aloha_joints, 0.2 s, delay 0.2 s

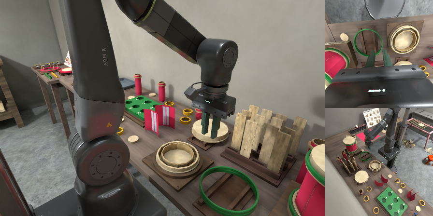R joints 8 11 112 0 58 -8, 354 -110 1087, -1 0 -100, 0 100 0, 21. Torso joints 536. Base. Camera -60 -371 1401, 59 67 -44, 74 -67 -2
[0.147, 0.193, 1.952, -0.003, 1.006, -0.146, 0.19, 0.536, 0.000, 0.000, 0.000]

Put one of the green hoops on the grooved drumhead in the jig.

[0.085, 0.479, 2.014, -0.008, 0.650, -0.071, 0.19, 0.536, 0.000, 0.000, 0.000]
